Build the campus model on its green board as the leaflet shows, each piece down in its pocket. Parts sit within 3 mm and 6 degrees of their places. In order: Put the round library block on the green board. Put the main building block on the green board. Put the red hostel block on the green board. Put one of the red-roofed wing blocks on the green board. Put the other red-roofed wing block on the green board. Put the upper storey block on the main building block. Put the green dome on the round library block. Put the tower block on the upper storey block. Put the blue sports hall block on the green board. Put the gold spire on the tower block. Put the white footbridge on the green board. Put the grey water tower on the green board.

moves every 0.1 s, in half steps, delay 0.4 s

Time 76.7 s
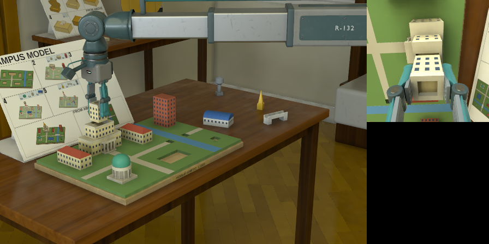C519 R441628638500600500424500564033e465571635

R500516500
R500514500500500500500
R500510500500500500515
R500506500
hold
hold
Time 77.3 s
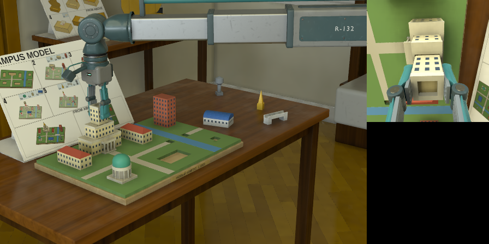C519 R441630638501600499423501564033e465573636

R500498500
R500482500
R500462500
R500440500
R502430502500502500500
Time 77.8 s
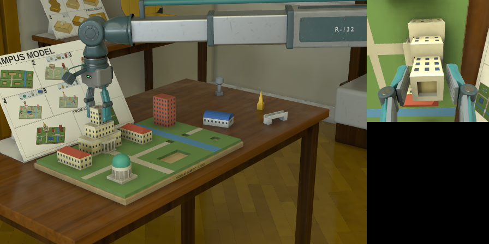C519 R441631638501600499423501564048e465574636

R516440510500506500500
R532460524500514500530
R556482543500524500500
R575500558500532500500
R592512570500538500500
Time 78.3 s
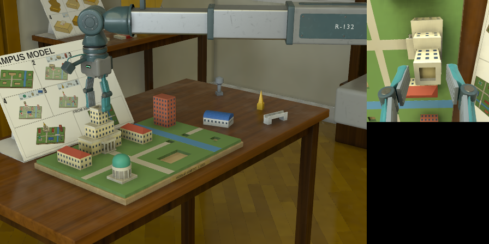C519 R441621638501600499423501564048e466564636

R599518575500542500500
R603520577502544500500
R604518579502546500500
R604518579502546500500
R604518579500544500500
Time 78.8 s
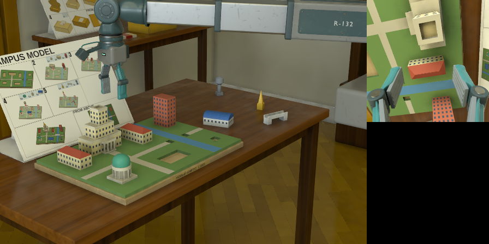C519 R455619649500600499438501579077e481563647

R604518579500544500500
R602518579500544500500
R602518579502544500500
R604520579502544498500
R603522577502544498500
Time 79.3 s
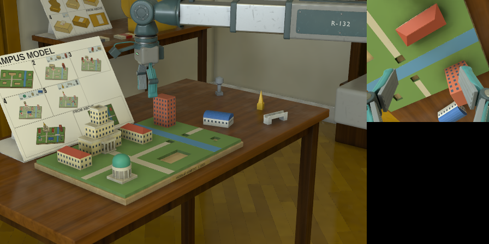C519 R477623666500600499468501595078e503567661

R603524577500544500500
R601526577500544500500
R601532577500544500500
R597542575502542500500
R592552570502540498500
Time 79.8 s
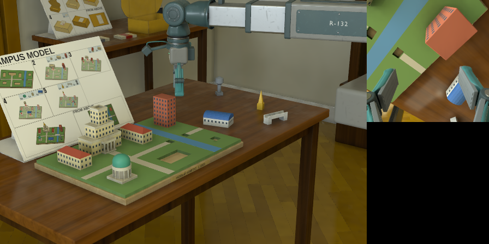C519 R499628683500600500500500600078e524571675

R577560558502534498500
R561566544500526498500
R536560527500516500500
R518550514
R507532505
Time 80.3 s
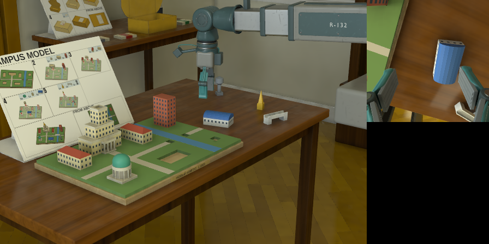C519 R520636700500600500531500595078e542578687

R502516502502500500500
hold
hold
hold
R500522500
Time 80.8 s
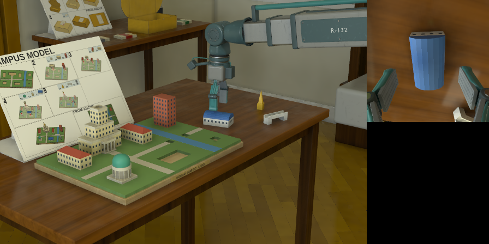C519 R526647705500600499540501591078e546586690

R500542500
R500550500
R500542500
R500526500
R500512500
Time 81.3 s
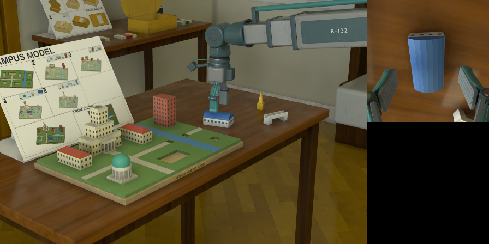C519 R526649705500600500540500592078e546589690

R500504500
R500502500500500500461
hold
R500500500
hold
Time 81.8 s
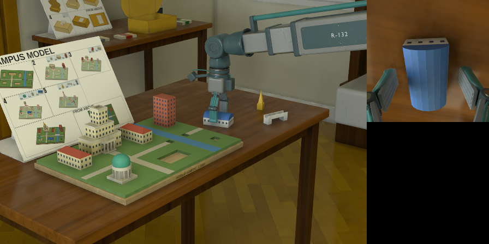C519 R526656705500600500540500592078e546594690

hold
hold
hold
hold
R500498500
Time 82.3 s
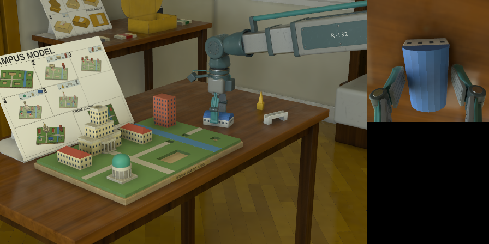C519 R526656705500600500540500592050e546594690

R500486500
R499472496
R494458483500492500500
R485452464500484500500
R473458439500472500500
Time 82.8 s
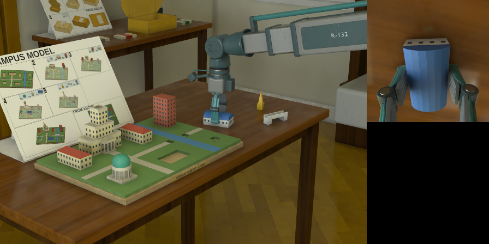C519 R526656705500600500540500592049e546593690

R465468418500462500500
R458480403500456500500
R456490397498454500500
R456494397498454500500
R456496397498454500500
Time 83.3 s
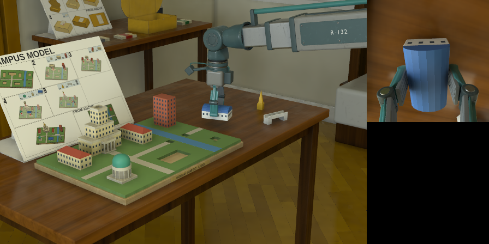C519 R523648698500600500530500595049e543586682

R456496397500452500500
R456496397500452500500
R456496397498454500500
R456496397498454500500
R456496397498454500500
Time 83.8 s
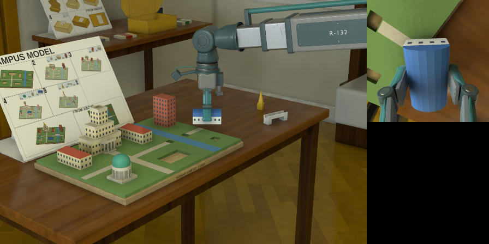C519 R514645676500600500496500600049e536585664

R456496397500452500500
R456496397498454500500
R456496397498454500500
R456496397498454500500
R458498401500454500500
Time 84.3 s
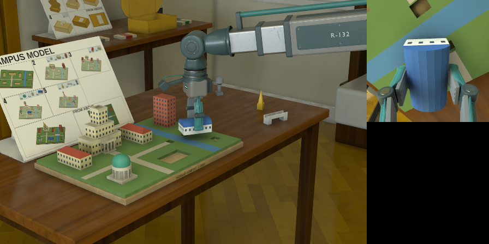C519 R504645653500600500462500592049e527584645

R461504410500458500500
R468512426498466500500
R479520450498478500500
R488524473498488500500
R496520488
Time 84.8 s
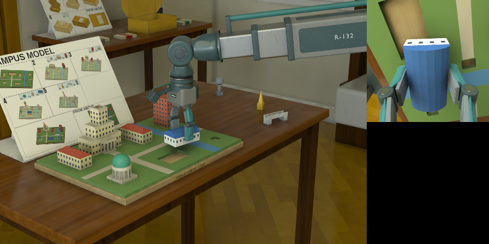C519 R495644631500600501433500574049e519584627

hold
hold
hold
hold
R500504502500500502500
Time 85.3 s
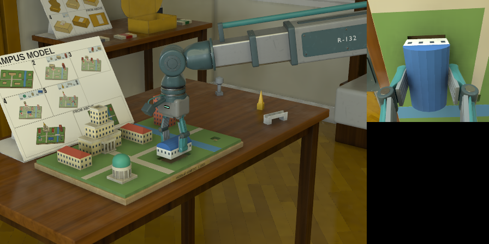C519 R492648623500600500423501564049e516587622

R498510502
R498516502
R500518500
R500516500
R500514500500500500515
hold
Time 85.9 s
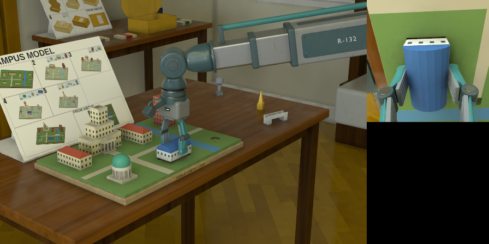C519 R492650623500600500423500564049e516589622

hold
hold
hold
hold
R500496500
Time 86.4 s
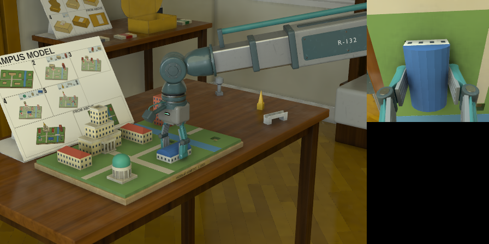C519 R492652623500600500423500564059e516591622

R500478500
R500458500
R501440504
R505434509500500500484
R518446532500498500500
R536462556
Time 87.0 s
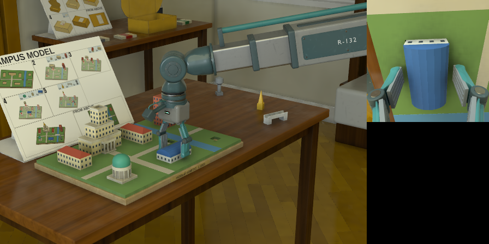C519 R492649623499600500423500564064e517588622

R552480584500496500500
R564490602500494500500
R572494613502494500500
R575496617502494500500
R575496617502494500500
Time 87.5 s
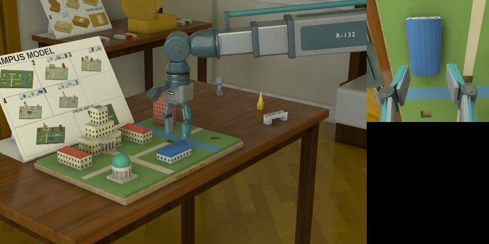C519 R496639631499600500422500563048e522579629

R575496617500494498500
R575496619500494498500
R573496619502494500500
R573496619502494500500
R575496617502494500500
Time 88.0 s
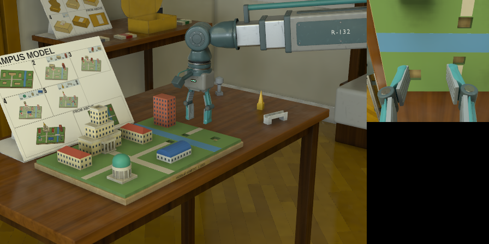C519 R512638656499600499420500559048e536578650

R575496619502494498500
R575496619502494500500
R573496619502494500500
R573496619502494500500
R573496619502494498500
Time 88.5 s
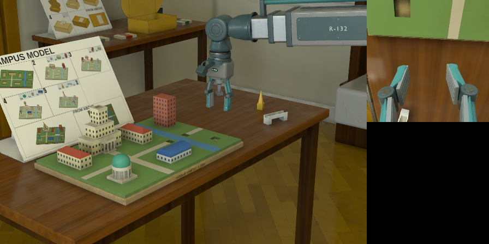C519 R528637682499600499417500556048e550578670

R573496619502494498500
R575496619502494498500
R575496619502494500500
R573496617502494500500
R570496616502494500500
